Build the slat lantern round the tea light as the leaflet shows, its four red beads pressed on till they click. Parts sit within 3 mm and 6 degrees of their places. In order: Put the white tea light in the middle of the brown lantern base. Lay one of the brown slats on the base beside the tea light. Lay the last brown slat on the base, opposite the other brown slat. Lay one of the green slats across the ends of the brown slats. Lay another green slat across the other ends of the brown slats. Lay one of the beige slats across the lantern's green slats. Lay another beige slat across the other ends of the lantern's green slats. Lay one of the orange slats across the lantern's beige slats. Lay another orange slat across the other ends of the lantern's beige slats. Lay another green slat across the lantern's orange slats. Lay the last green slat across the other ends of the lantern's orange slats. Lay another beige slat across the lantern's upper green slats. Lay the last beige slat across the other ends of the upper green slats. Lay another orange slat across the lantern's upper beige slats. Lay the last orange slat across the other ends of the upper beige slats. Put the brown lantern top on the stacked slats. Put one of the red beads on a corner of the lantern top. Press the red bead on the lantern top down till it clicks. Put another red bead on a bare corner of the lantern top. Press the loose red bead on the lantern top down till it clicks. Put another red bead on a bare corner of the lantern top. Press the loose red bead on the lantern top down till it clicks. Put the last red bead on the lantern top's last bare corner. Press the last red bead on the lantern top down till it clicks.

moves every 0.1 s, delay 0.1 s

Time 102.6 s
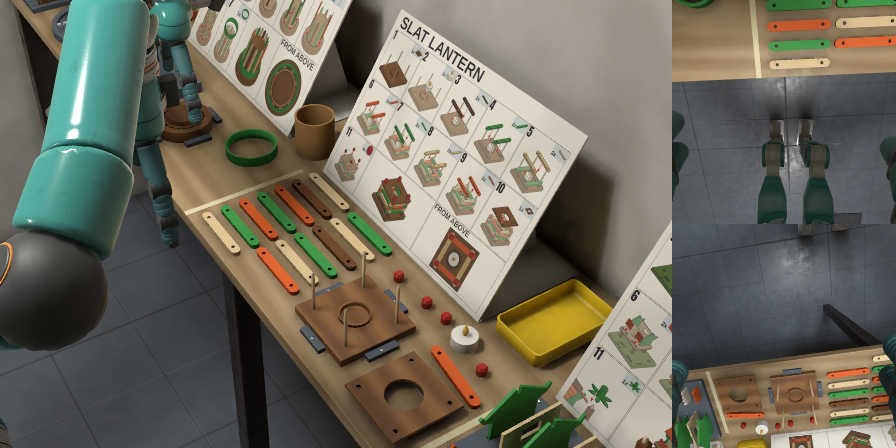C540 R447656449500600500454500589126t500425646i512574647m488574647e443625379 L440674532500600500546500411126t500575645i512426647m488426647e381634573

hold
B503502506
B512505521
B522510539
B529515552
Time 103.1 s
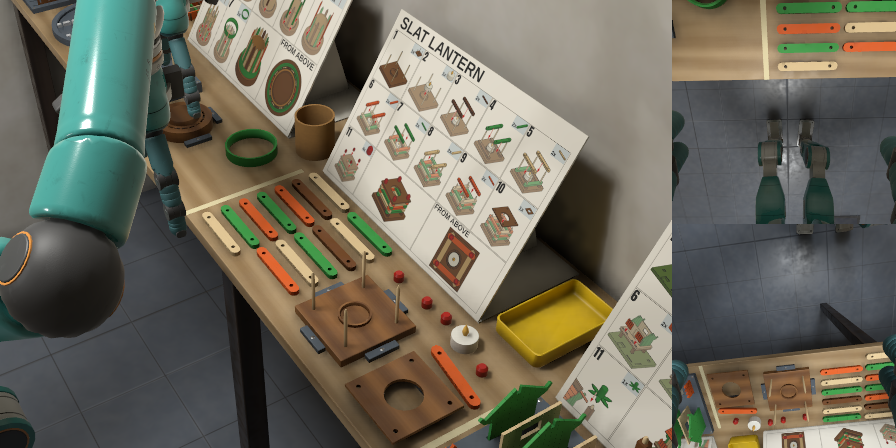C540 R452656463500600501447499585126t500425646i512574647m488574647e450625390 L438674545500600500553500415126t500575645i512426647m488426647e377634580

B532517556
B530515552
B522511540
B511505522
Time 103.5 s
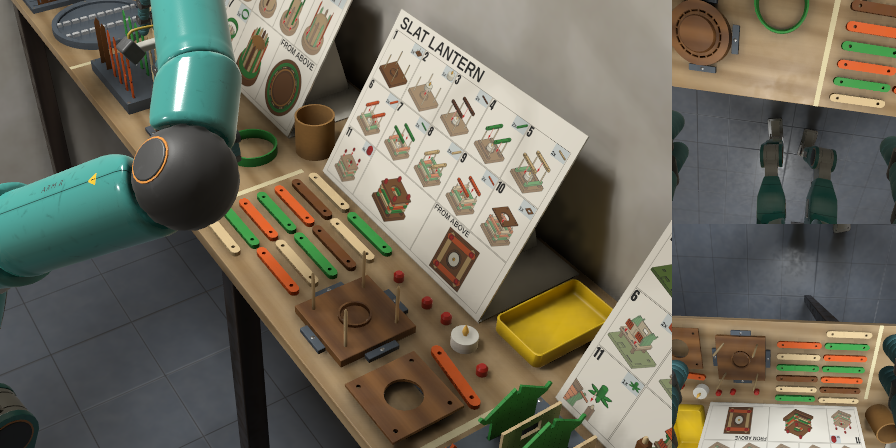C540 R457656490499600500437500577126t500425646i512574647m488574647e467625420 L432674569500600499564499423126t500575645i512426647m488426647e366634596

hold
hold
hold
hold
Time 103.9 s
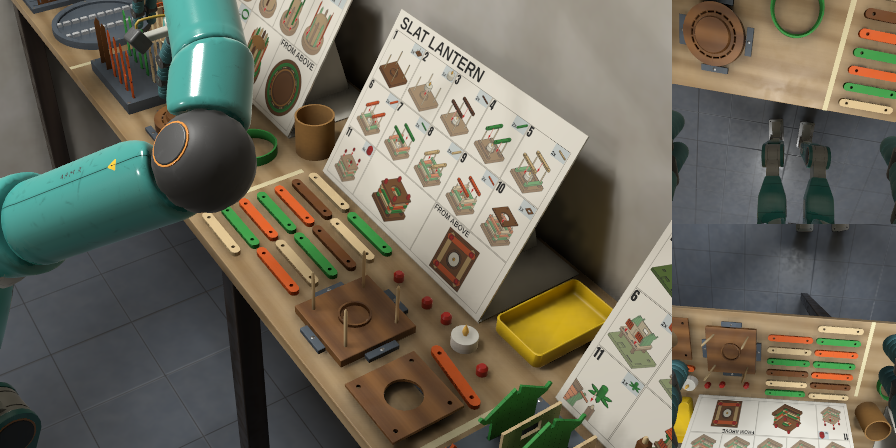C540 R457656490500600500436500577126t500425646i512574647m488574647e468625421 L431674569500600500565500424126t500575645i512426647m488426647e365634597

hold
hold
hold
hold
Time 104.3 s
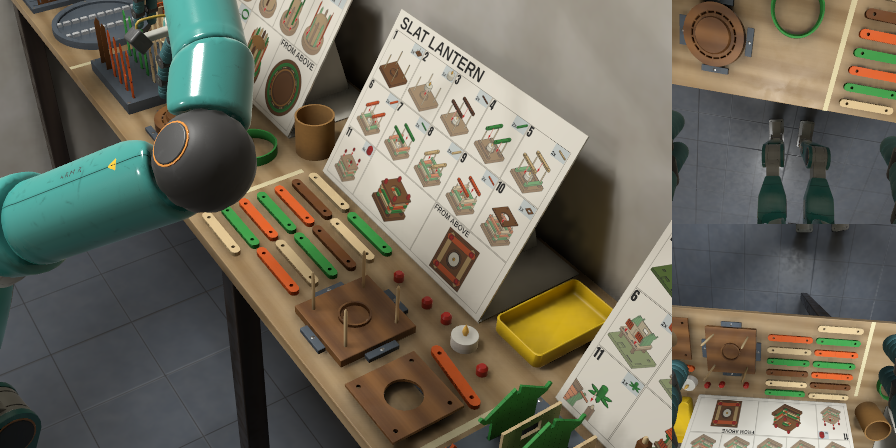C540 R457656490500600500436500577126t500425646i512574647m488574647e468625421 L431674570500600500565500424126t500575645i512426647m488426647e365634597

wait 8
R503502499t500505500i500495500m500495500
R508505498500499500500t500512500i500488500m500488500 L499500501
R515510496500498500500e506513496 L499500503
R523516495500497500500t500510499i500489499m500489499e506515493 L498500504
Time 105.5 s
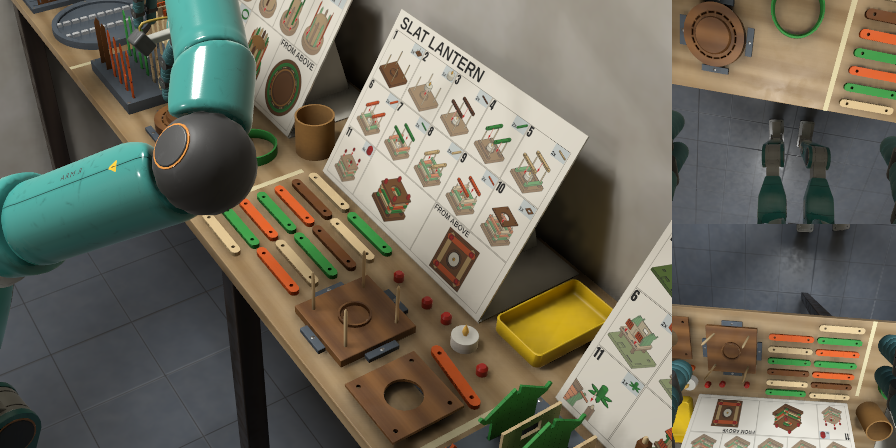C540 R460658490500600500435499576111t500435646i512563647m488563647e469628420 L431674570500600500565500424126t500575645i512426647m488426647e364634597

R536524492500495500500t500507500i500489500m500489500 L497500505
R546530489500494500500t500506500i500489500m500489500 L496500505
R551534488500494500500t500505500i500488500m500488500 L496500506
R552534487500494500500t500506500i500489499m500489499 L496500508
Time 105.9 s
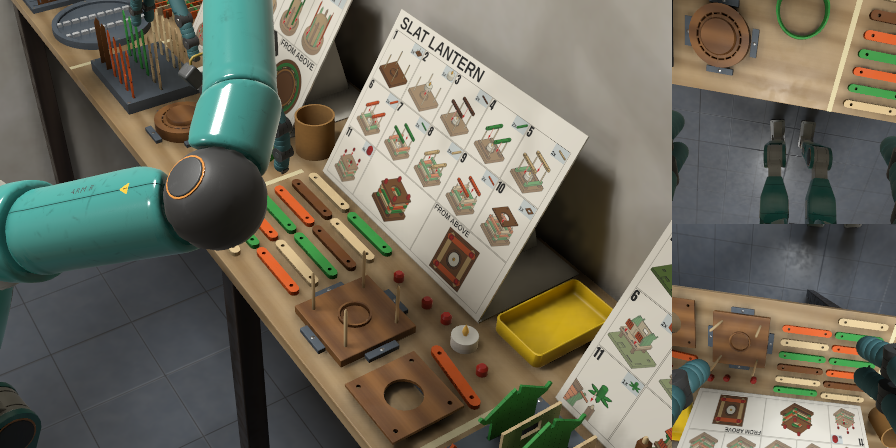C540 R479671486499600500429499570091t500443646i512551647m488551647e471636415 L429674573500600500565500424126t500575645i512426647m488426647e362634598

R552534488500494499500t500507500i500488494m500488494 L495500508
R551534488500494499500t500508500i500488489m500488489 L495500508
R551534488500493499500t500509499i500488485m500488485 L495500508
R552533488501493499500t500509495i500496493m500496493 L495500509
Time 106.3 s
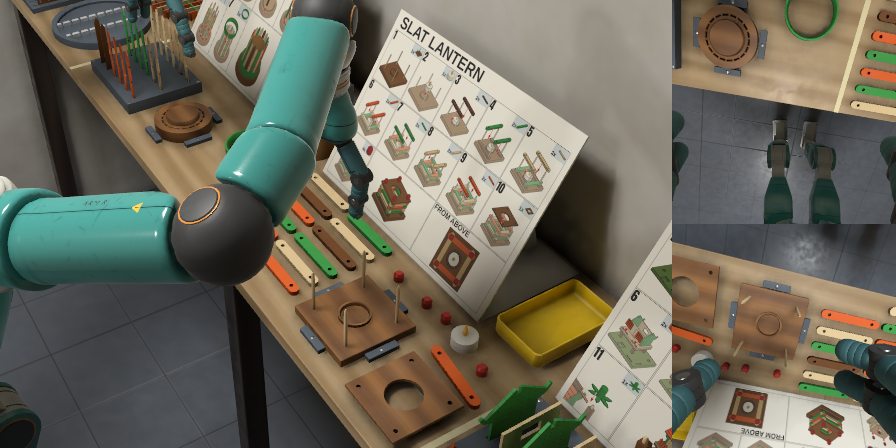C540 R499684481499600500423499564070t500450646i512537639m488537639e473642413 L427674576500600500565500424126t500575645i512426647m488426647e360635600

R552533489501494499500t500509492i500497494m500497494e506506508 L496500508
R552534489500494499500t500509489 L496500507
R552534489500493499500t500507492i500498497m500498497 L496500507
R550537490501493499500t500504494 L496500506
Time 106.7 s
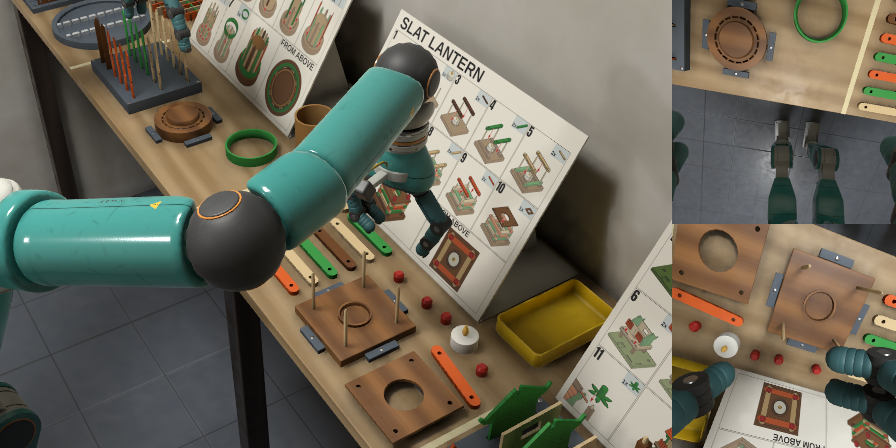C540 R522699476499600500417499556053t500462637i512532631m488532631e476646418 L425674579500600500565500424126t500575645i512426647m488426647e357636602

R542544494501494499500t500503496 L497500505
R533549498500494499500t500503496 L498500504
R522543502500495499500t500501502i500498500m500498500 L498500503
R512533503501496499500t500500501i500501500m500501500 L499500502
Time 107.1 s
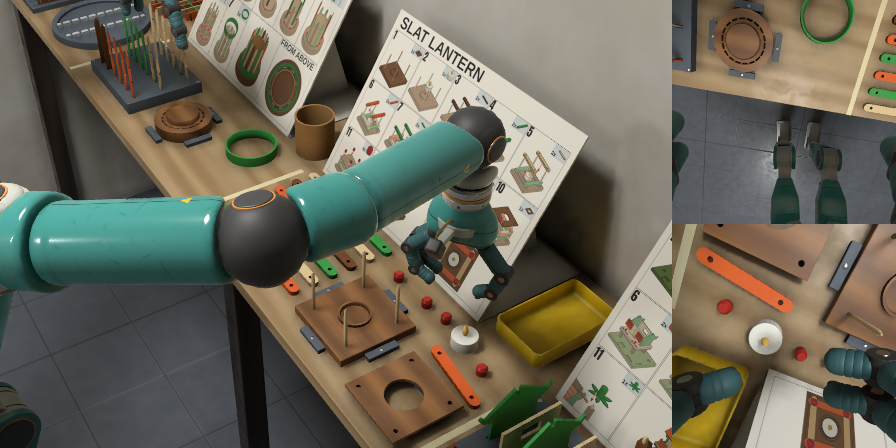C540 R538719473499600499412499548048t500466631i512531630m488531630e481654427 L424674581500600500565500424126t500575645i512426647m488426647e356636602

R505518503t500501498i500501500m500501500 L499500501
R502506502500499499500t500501497i500501500m500501500
hold
hold
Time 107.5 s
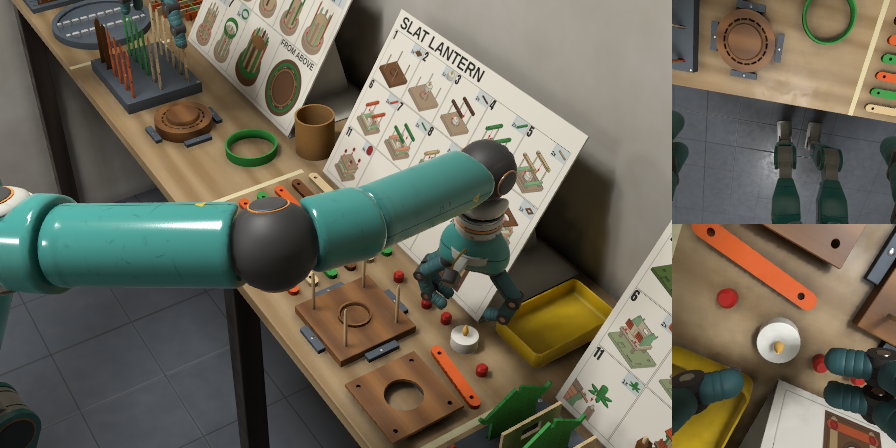C540 R541725474500600500411500545047t500467630i512532630m488532630e482656429 L424674581500600500565500424126t500575645i512426647m488426647e356636602

R501510498e499499500
R502520495
R502523496
R501522499
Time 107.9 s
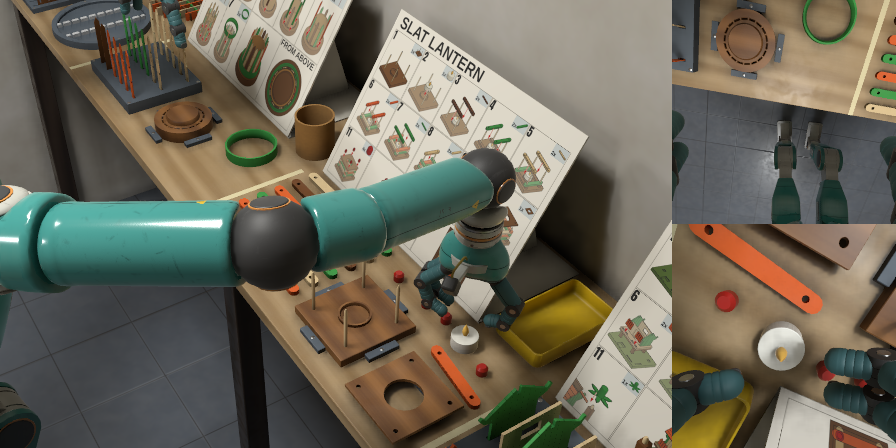C540 R541732472500600500411500545047t500467630i512532630m488532630e482658429 L424674581500600500565500424126t500575645i512426647m488426647e356636602

R500518501
R500513501
R500507500
hold
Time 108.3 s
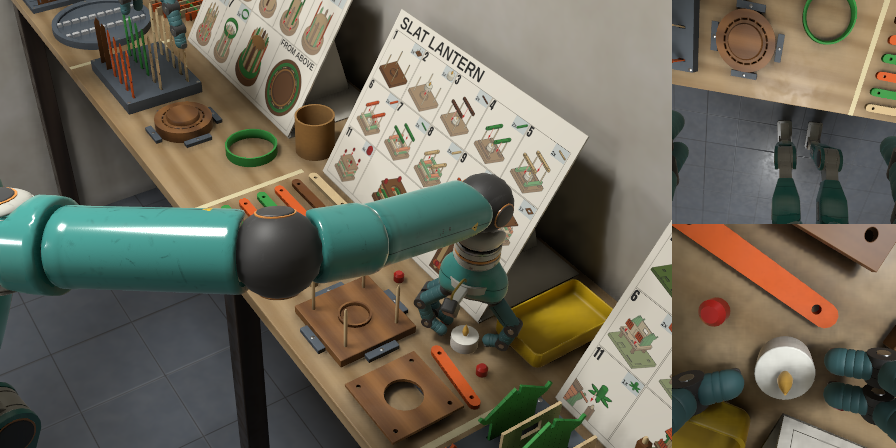C540 R541738473500600500411500545047t500467630i512532630m488532630e483661430 L424674581500600500565500424126t500575645i512426647m488426647e356636602

hold
Rt500503500i500496500m500496500
Rt500504500i500495500m500495500
hold
Rt500506500i500495500m500495500
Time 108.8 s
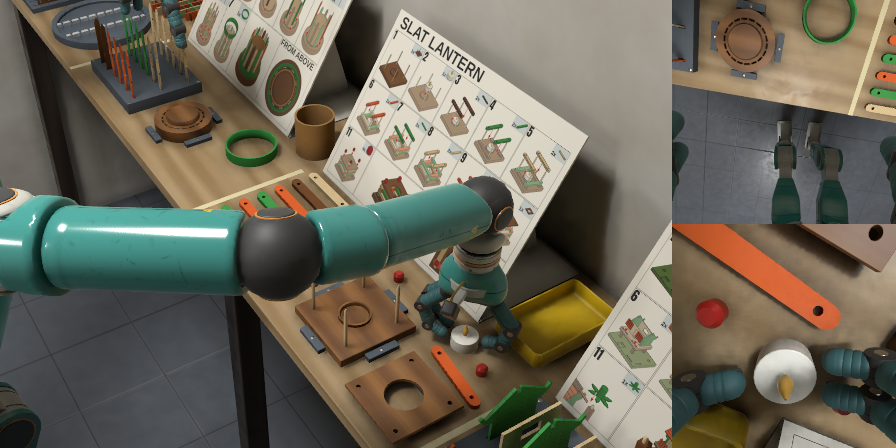C540 R541738473500600500411500545041t500470630i512528630m488528630e483661430 L424674581500600500565500424126t500575645i512426647m488426647e356636602

Ri500495500m500495500
Ri500495500m500495500
Rt500503499i500495500m500495500
Rt500498499i500501500m500495500
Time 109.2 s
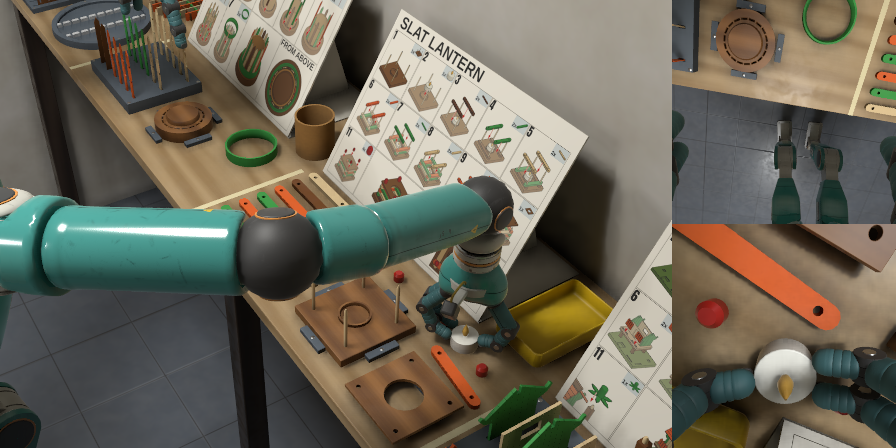C540 R541738473500600500411500545031t500474630i512523631m488522631e483661430 L424674581500600500565500424126t500575645i512426647m488426647e356636602

Rt500499499i500499500m500499500
Rt500501499i500498499m500499499
Rt500504499i500497499
Rt500502499i500498499m500500499
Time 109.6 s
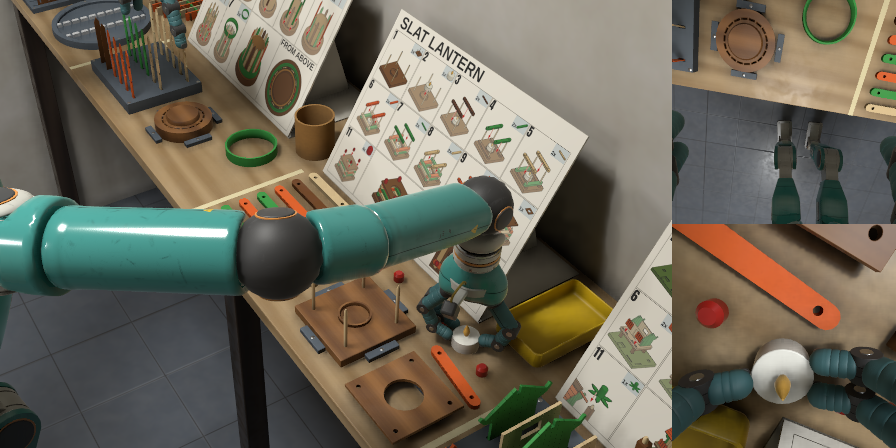C540 R541738473500600500411500545031t500474629i512522630m488522630e483661430 L424674581500600500565500424126t500575645i512426647m488426647e356636602

Rt500502499
Rt500502499m500499499
Ri500498499m500498499
Rt500504499i500496499m500497499
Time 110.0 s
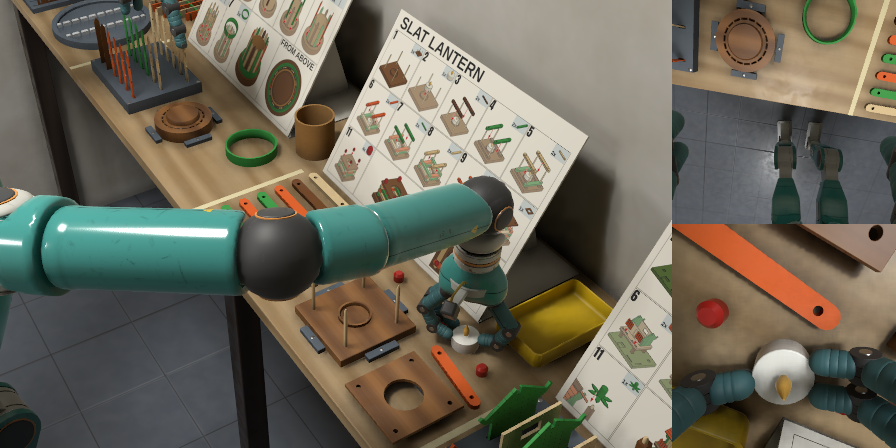C540 R541738473500600500411500545031t500474629i512522630m488522630e483661430 L424674581500600500565500424126t500575645i512426647m488426647e356636602

hold
R500499500m500497500
R500496500t500504499i500496499
R500491500m500496500
R499481500500501500500t500505499m500496499
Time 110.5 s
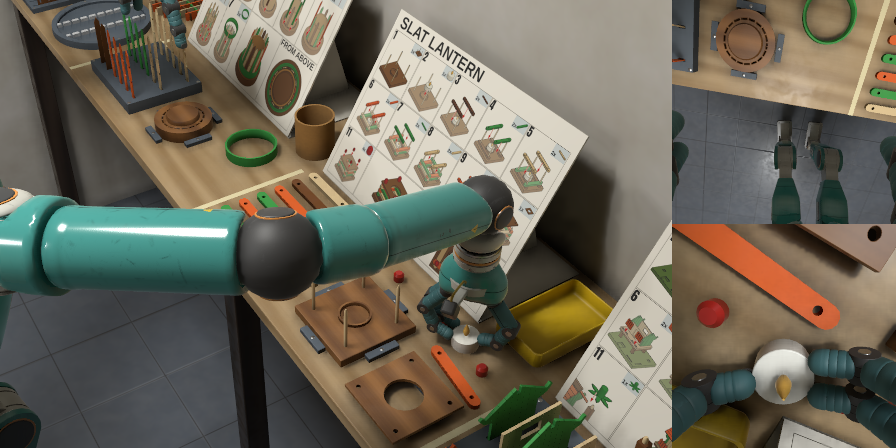C540 R541737473500600500411500545030t500474629i512522630m488521630e482660429 L424674581500600500565500424126t500575645i512426647m488426647e356636602

R499469500500502500500i500495499
R499456500500507500500
R495448501500513500500e495478496
R478458506500516500500
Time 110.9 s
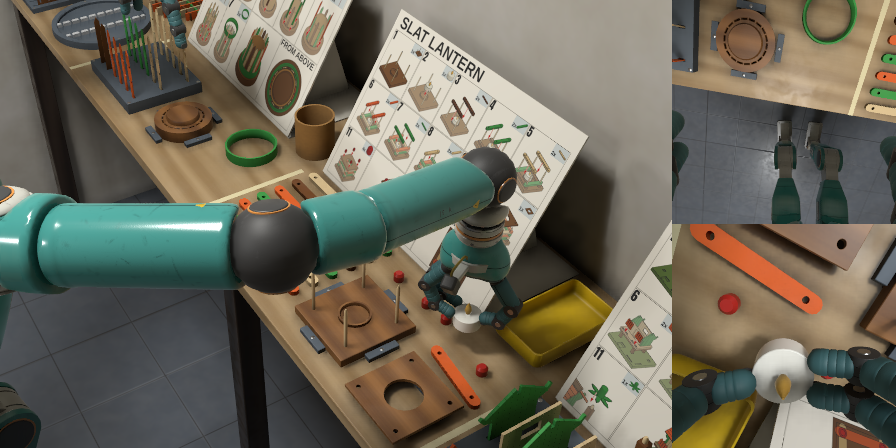C540 R541721473500600500415500552030t500475630i512522631m488521631e481653427 L424674581500600500565500424126t500575645i512426647m488426647e356636602

R460474511499518500500i500495498m500496498
R450489515499517501500t500506498m500495498
R445498517500516501500
R445502517500515501500
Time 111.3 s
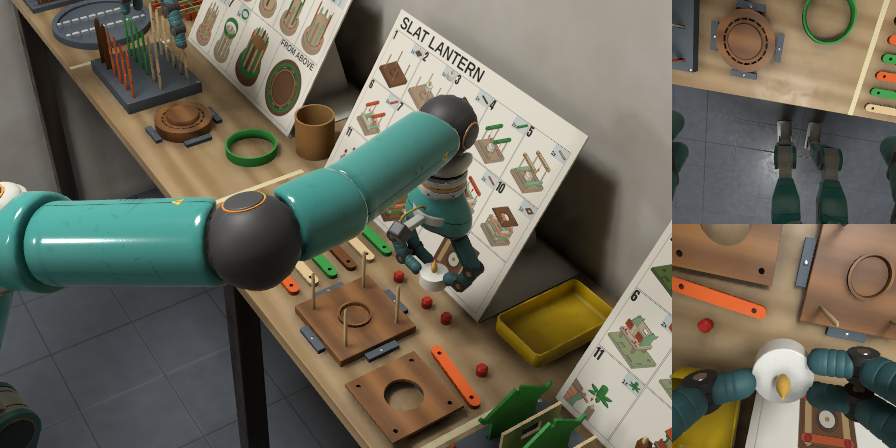C540 R523711478500600500430501572029t500475630i512522631m488521631e477648417 L424674581500600500565500424126t500575645i512426647m488426647e356636602

R450503516500514501500
R464503512500510501500e496495494
R478502507500506501500
R490501503
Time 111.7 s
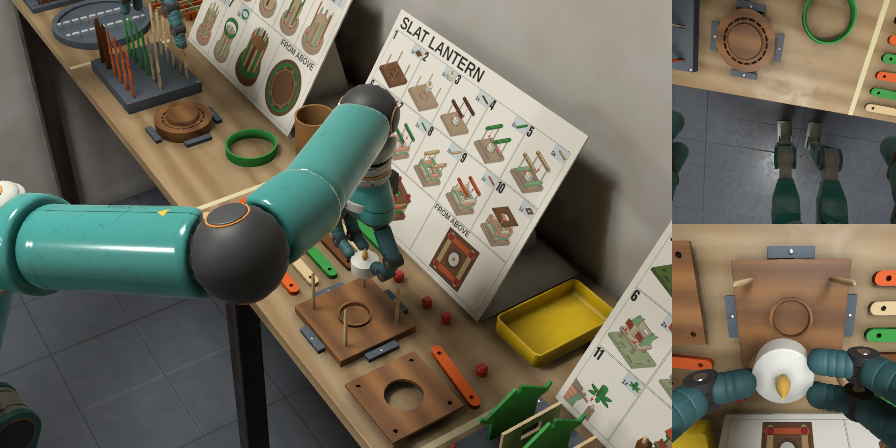C540 R504712483501600500444500583029t500475630i512522631m488521631e475646414 L424674581500600500565500424126t500575645i512426647m488426647e356636602

hold
hold
R500500500
R500502500
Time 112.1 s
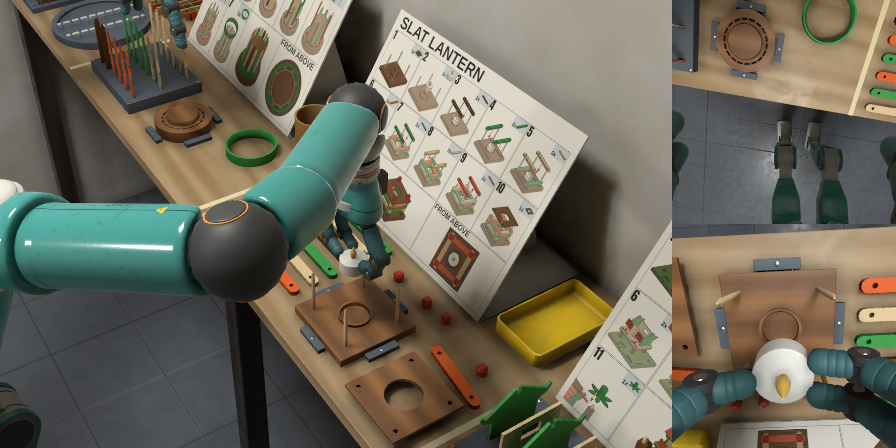C540 R503712484500600500446500584029t500475630i512522631m488521631e475646414 L424674581500600500565500424126t500575645i512426647m488426647e356636602

R501510499
R501519499
R501528499
R501534499
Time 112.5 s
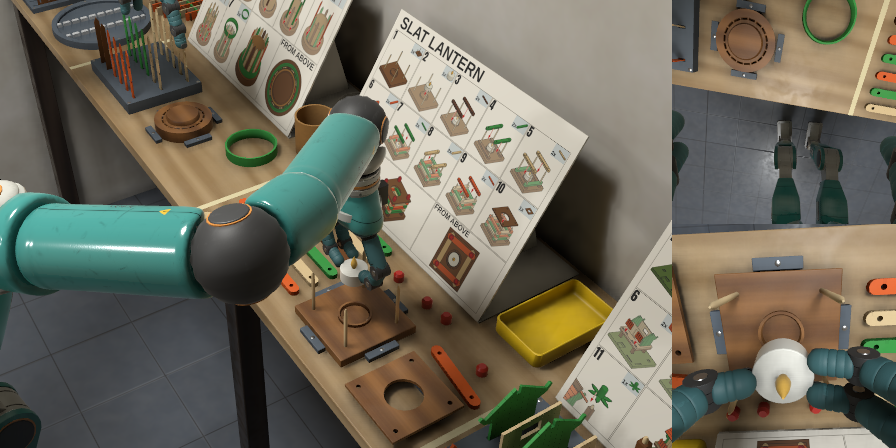C540 R503720483500600500445500584029t500475630i512522631m488521631e476648415 L424674581500600500565500424126t500575645i512426647m488426647e356636602

R501533499
R501528500
R500521500
R500514500
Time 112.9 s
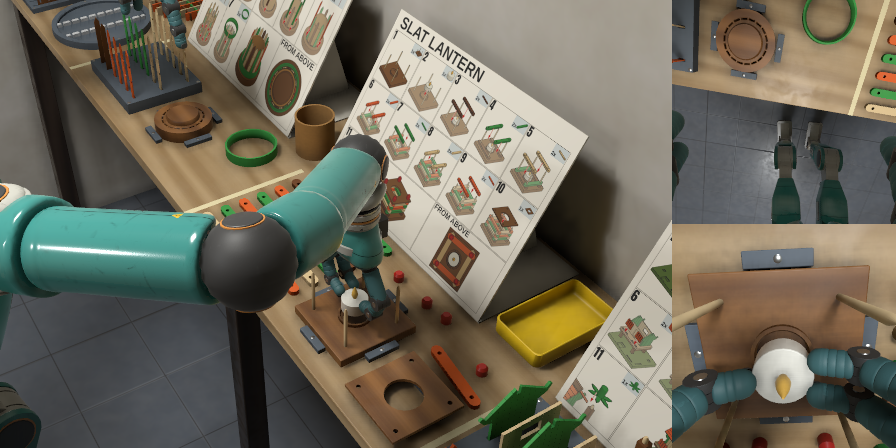C540 R503732483500600500445500584029t500475630i512522631m488521631e477652416 L424674581500600500565500424126t500575645i512426647m488426647e356636602

R500506500
hold
R500500500
hold
Rt500504499i500496498m500496499
Rt500501499i500498499m500499499
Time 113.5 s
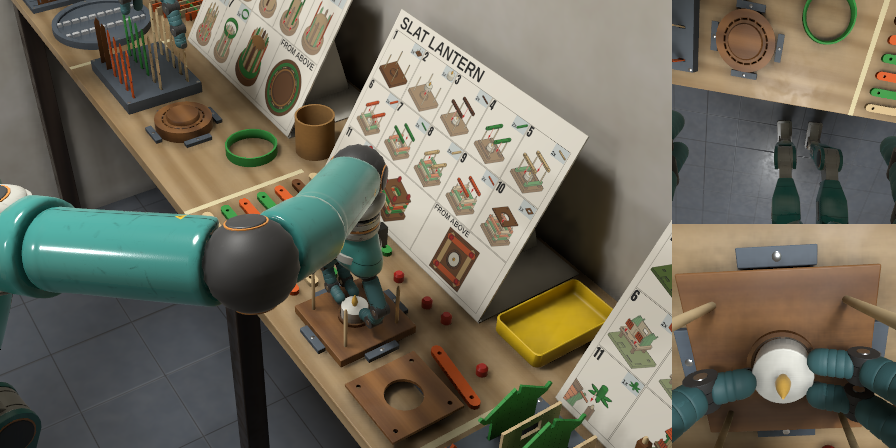C540 R503734483500600500445500584029t500475630i512522631m488521631e477652416 L424674581500600500565500424126t500575645i512426647m488426647e356636602

Rt500499500i500501500m500501500
Rt500498500i500502500m500502500
Rt500497500i500504500m500504500
Rt500496500i500505500m500505500
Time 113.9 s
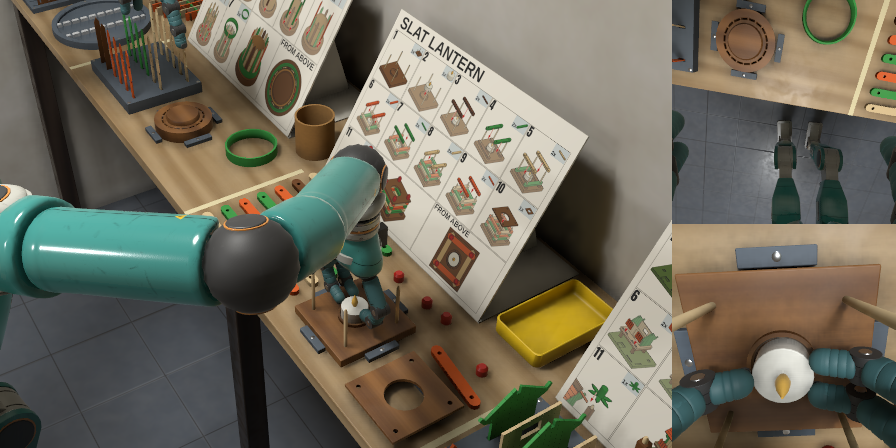C540 R503734483500600500445500584034t500473630i512524631m488523631e477652416 L424674581500600500565500424126t500575645i512426647m488426647e356636602

Rt500495500i500506500m500507500
Rt500498500m500505500
hold
hold
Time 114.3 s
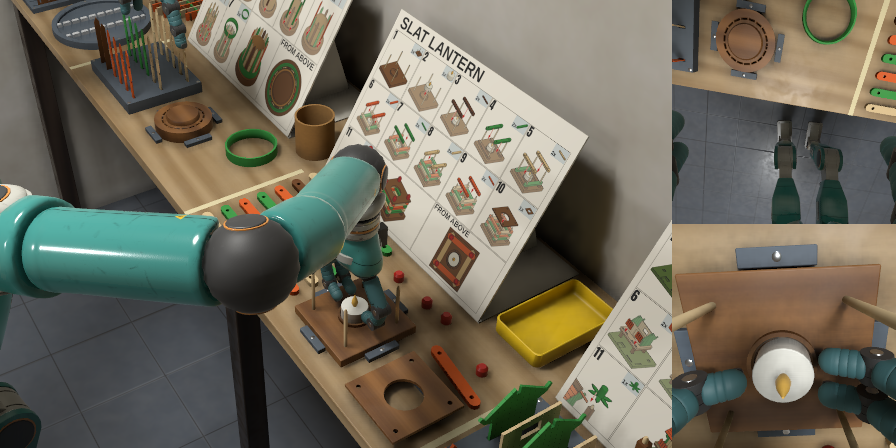C540 R503734483500600500445500584043t500469630i512529631m488529631e477652416 L424674581500600500565500424126t500575645i512426647m488426647e356636602

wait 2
R500490500t500507500i500495500m500496500
R500478500t500508500i500488500m500488500
R500463500e495487496
R499454503500498500500i500494500m500495500
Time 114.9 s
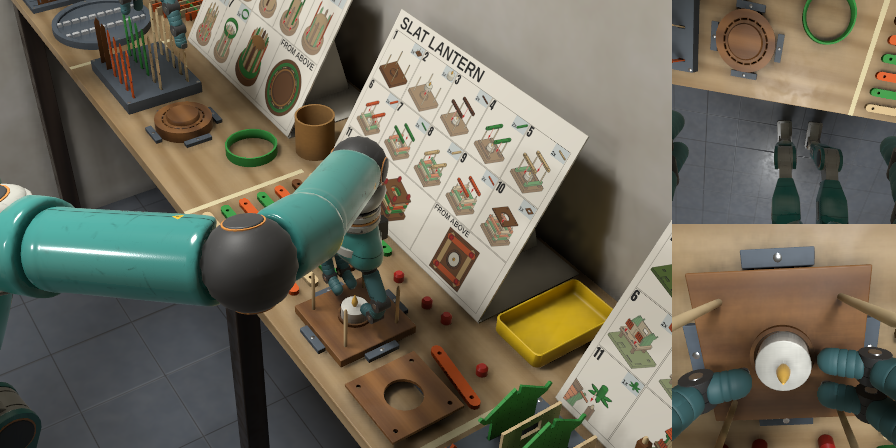C540 R503725483500600500445500584028t500476630i512521631m488521631e476649415 L424674581500600500565500424126t500575645i512426647m488426647e356636602

R496461518500488500500i500496499m500496499
R493478534500477500500m500498500
R491492546500470500500t500502500m500498500
R490500550500466500500t500502499m500499500
